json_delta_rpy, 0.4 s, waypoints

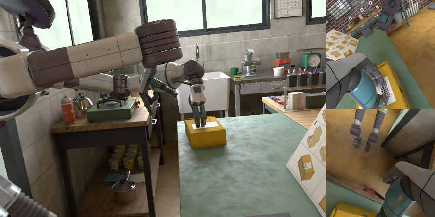R 609 120 1011, 57 -9 -82, -76 32 -56, 84, tips 22 -14 152, 22 128 153, 9 54 93. L 762 93 909, 1 1 -100, 11 99 1, 33, tips 21 -31 153, 30 -84 155, 6 -85 155. Base. Camera 388 -1119 1280, 17 96 -23, 98 -20 -9

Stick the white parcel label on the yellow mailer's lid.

{"right": {"position": {"x": 1.5, "y": -1.0, "z": -0.1}, "rotation": {"roll": 0.2, "pitch": -0.2, "yaw": 0.0}, "thumb": {"thumb_x": 0.2, "thumb_y": -0.1, "thumb_z": 0.0}, "index": {"index_x": 0.0, "index_y": 1.6, "index_z": -0.3}, "middle": {"middle_x": 0.0, "middle_y": 0.0, "middle_z": 0.1}}, "left": {"position": {"x": 0.0, "y": 0.0, "z": 10.0}, "rotation": {"roll": 0.7, "pitch": 0.1, "yaw": 0.1}, "grip": 0.38, "thumb": {"thumb_x": 0.0, "thumb_y": 4.5, "thumb_z": 0.0}, "index": {"index_x": 0.0, "index_y": -11.4, "index_z": -0.1}, "middle": {"middle_x": -1.0, "middle_y": -9.3, "middle_z": 1.0}}, "base": {"forward": 0.0, "left": 0.1, "turn_left": 0.0}}
